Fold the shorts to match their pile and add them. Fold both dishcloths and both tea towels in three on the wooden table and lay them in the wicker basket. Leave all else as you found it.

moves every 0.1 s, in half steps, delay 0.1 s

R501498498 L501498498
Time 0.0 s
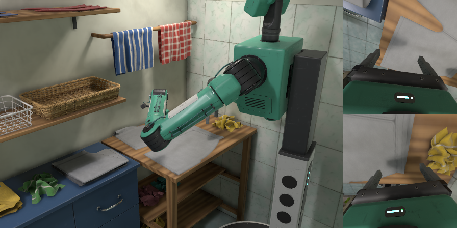C523 R558701702501600500553499585110e643681690 L482694633500600499554501584110e482648541

B501503495
B504512482
B509524465
B513533451
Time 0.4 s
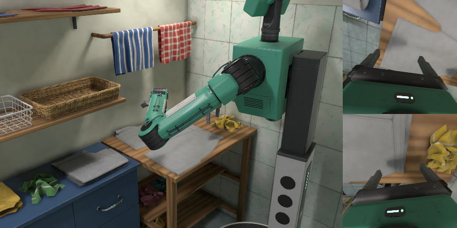C523 R561701702501600500558500582110e644681685 L482693637500600499558501581110e475648545

B516540441
B517543436
B516542437
B515537443
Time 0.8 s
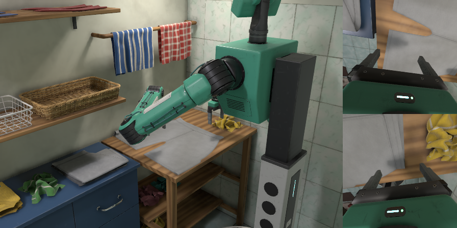C523 R565701698501600500572499569110e645681666 L475694649500600499572500569110e453648561

B512530454
B508520469
B503509486
hold
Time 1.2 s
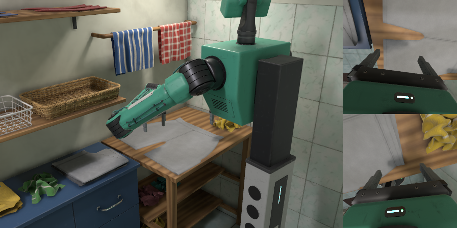C523 R568701696501600500579499562110e645681656 L474694657500600499579500561110e443648571

hold
hold
hold
hold
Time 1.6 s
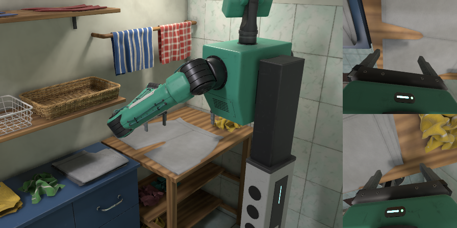C523 R569701696501600500579500562110e645681657 L475694657500600499579501561110e443648570

hold
hold
hold
R501498498
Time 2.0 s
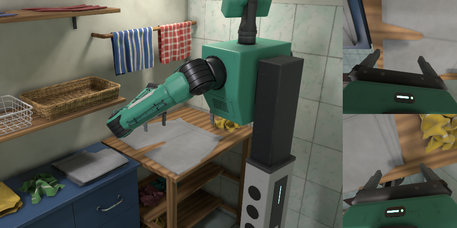C523 R569701696501600500578499562110e645681657 L474694657500600499579501561110e443648570

Re505498519 Le499504504
Re512498536 L501496498e496510505
R501496498e514500543 L501496498e496516505
Re515502551 Le495520506
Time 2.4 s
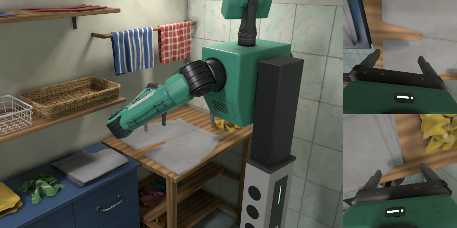C523 R569701696501600500579499562110e647680663 L474694657500600499579501561110e443650571

Re516502557 Le494522508
Re513502557 Le492524509
Re512502556 Le494526511
R501498498e510502552 Le494526511
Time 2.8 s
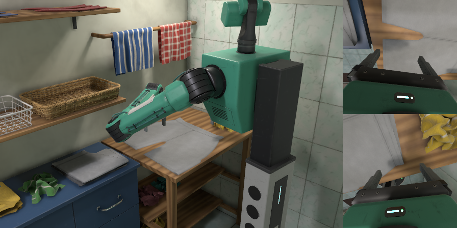C523 R569701696501600500579499562110e651681674 L474694657500600499579501561110e441655572

R501498498e506502546 Le494524511
Re504504539 Le495522509
Re500504531 Le497518507
R500500497e500502523 L501500498e498514506
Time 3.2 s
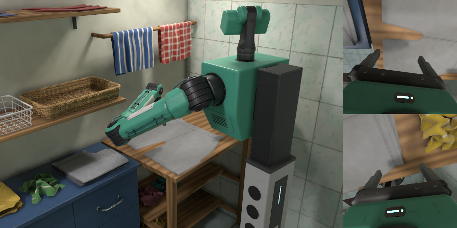C523 R569701696501600500579499562110e653681683 L474693657500600499579501561110e440660574

Re499502514 Le499510504
hold
R501498498 L500498497
hold
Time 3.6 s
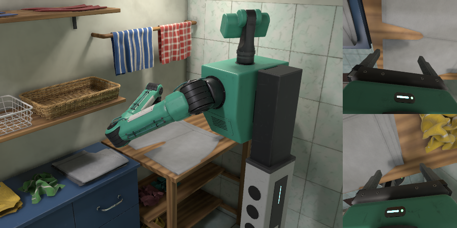C523 R569701696501600500579499562110e653682685 L474693657500600499579501561110e440661574

hold
hold
R483502517500486500494e490476531 L500510503500486500500e497494503
R464504538500474500487e483454559 L500520510500472500500e495490506
R456506544500470500500e477446564 L497522513500466500500e502498507
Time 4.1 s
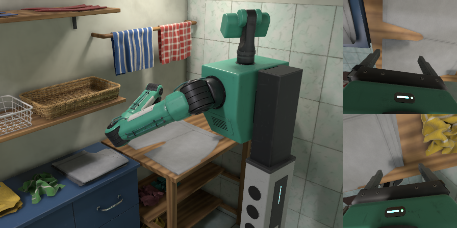C523 R566701698501600500575499566097e652679688 L474696657500600499572501569110e439660575

R500502500500500500500 L503492497500508500500e503504500
hold
hold
hold
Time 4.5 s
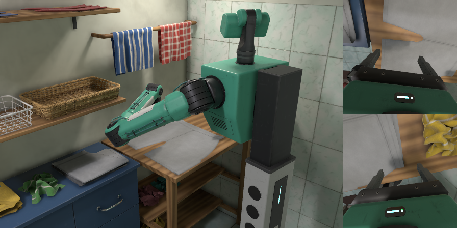C523 R566702699501600500575499567097e652679688 L474695657500600499574501567110e439660575

hold
hold
Le519528502
Le537554505
Le545560505
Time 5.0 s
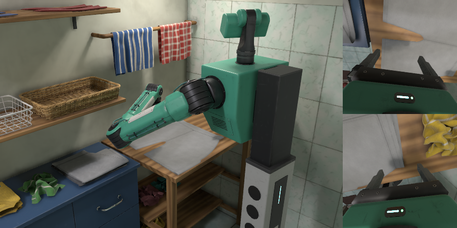C523 R566702699501600500575499566097e652679688 L474695657500600499574501567110e443666575

Le546554506
L500500497e542546506
Le525524504
hold
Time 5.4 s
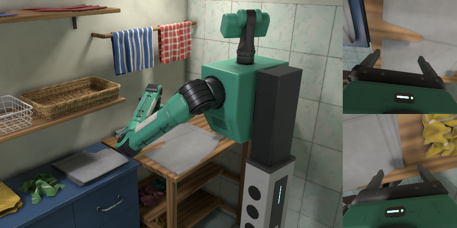C523 R566702699501600500575499566097e652679688 L474695657500600499574501567110e451675575

hold
hold
R480500515500514500495e484488520 L508514506500486500500e499498504
R460500534499528502489e469476539 L511530514500472500500e498496506
R501500498500500500500 L498496499500502500500e500500500
